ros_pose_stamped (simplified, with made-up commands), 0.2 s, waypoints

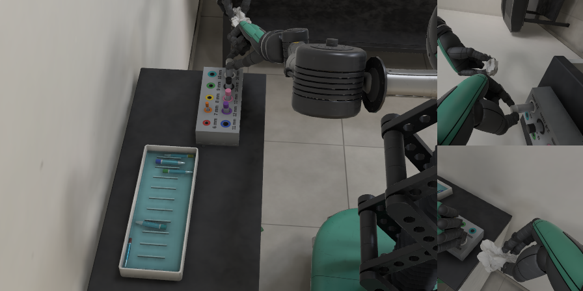R 499 -239 119, -7 36 -93, 97 23 1, 8, tips 11 29 125, 24 53 126, 5 51 128, -10 43 56, -22 42 51. L 491 -113 87, 71 -2 -71, -6 99 -9, 2, tips 15 -36 124, 15 -61 125, 6 -45 63, -10 -42 56, -22 -42 51. Base. Camera 385 897 960, 9 -65 -75, -99 -13 0
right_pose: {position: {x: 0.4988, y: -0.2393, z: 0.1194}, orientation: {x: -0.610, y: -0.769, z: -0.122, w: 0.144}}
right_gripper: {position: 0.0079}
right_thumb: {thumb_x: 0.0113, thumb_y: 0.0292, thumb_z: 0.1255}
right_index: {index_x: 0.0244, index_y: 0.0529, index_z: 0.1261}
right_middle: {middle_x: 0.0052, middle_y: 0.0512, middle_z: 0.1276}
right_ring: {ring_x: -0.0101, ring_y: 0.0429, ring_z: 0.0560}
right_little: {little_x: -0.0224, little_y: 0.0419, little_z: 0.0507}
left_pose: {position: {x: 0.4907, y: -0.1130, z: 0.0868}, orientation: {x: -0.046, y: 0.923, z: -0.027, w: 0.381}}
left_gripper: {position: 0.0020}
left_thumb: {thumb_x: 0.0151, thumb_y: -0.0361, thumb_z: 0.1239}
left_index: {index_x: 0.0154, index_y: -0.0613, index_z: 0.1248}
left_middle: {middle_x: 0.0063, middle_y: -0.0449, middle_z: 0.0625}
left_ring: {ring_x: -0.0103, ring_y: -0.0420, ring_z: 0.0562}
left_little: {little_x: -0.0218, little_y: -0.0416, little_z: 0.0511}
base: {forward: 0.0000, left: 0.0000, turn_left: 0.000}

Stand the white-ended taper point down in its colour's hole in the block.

right_pose: {position: {x: 0.4987, y: -0.2388, z: 0.1193}, orientation: {x: -0.611, y: -0.769, z: -0.124, w: 0.143}}
right_gripper: {position: 0.0000}
right_thumb: {thumb_x: 0.0160, thumb_y: 0.0504, thumb_z: 0.1192}
right_index: {index_x: 0.0218, index_y: 0.0437, index_z: 0.1230}
right_middle: {middle_x: 0.0050, middle_y: 0.0404, middle_z: 0.1218}
right_ring: {ring_x: -0.0102, ring_y: 0.0431, ring_z: 0.0553}
right_little: {little_x: -0.0221, little_y: 0.0419, little_z: 0.0506}
left_pose: {position: {x: 0.4907, y: -0.1130, z: 0.0748}, orientation: {x: -0.046, y: 0.923, z: -0.028, w: 0.381}}
left_gripper: {position: 0.0000}
left_thumb: {thumb_x: 0.0165, thumb_y: -0.0510, thumb_z: 0.1184}
left_index: {index_x: 0.0177, index_y: -0.0457, index_z: 0.1190}
left_middle: {middle_x: 0.0063, middle_y: -0.0449, middle_z: 0.0624}
left_ring: {ring_x: -0.0096, ring_y: -0.0414, ring_z: 0.0563}
left_little: {little_x: -0.0211, little_y: -0.0408, little_z: 0.0518}
base: {forward: 0.0001, left: -0.0001, turn_left: 0.000}
